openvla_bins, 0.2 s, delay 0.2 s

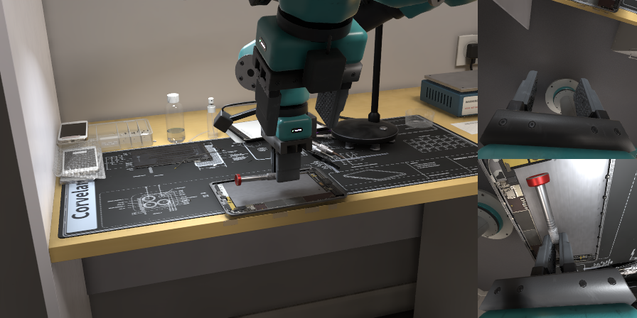R 77 21 913, 4 93 36, -28 -34 90, 10. L 62 -49 588, -7 75 65, 95 -14 27, 58. Camera 393, -4 -93 -37

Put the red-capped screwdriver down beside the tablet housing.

128 133 130 128 128 128 0 128 128 128 128 128 128 158
